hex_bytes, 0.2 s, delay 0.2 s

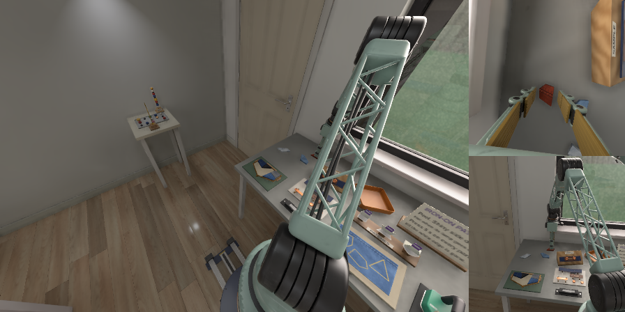R 620 751 842, 2 100 3, -78 3 -63, 61. Base. Camera 808, 0 68 73, 100 0 0

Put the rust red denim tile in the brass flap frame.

7FF801874800800800A6B800800800
